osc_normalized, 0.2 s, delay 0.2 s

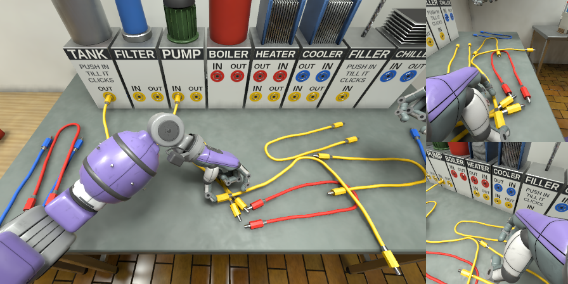R 420 -403 192, -26 42 -87, 96 17 -21, 16, tips 17 25 106, 17 69 108, 7 44 74, -10 41 66. L 349 -40 32, -50 -18 -85, -35 94 0, 42, tips 15 -8 119, 15 -86 119, 7 -44 75, -10 -40 66. Base. Head 0 52. Camera 143 0 501, 62 0 -79, 0 -100 0

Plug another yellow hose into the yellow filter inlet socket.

[0.000, 0.000, 0.000, 0.000, 0.000, 0.000, 0.66, 0.000, 0.000, 0.000, 0.000, 0.000, 0.000, 0.000, 0.000, 0.000, 0.000, 0.000, 0.000, -0.109, 0.040, 0.033, 0.222, -0.063, -0.079, 0.12, 0.000, 0.000, 0.000, 0.000, 0.000, 0.000, 0.000, 0.000, 0.000, 0.000, 0.000, 0.000, 0.000, 0.000, 0.000, 0.000, 0.000]
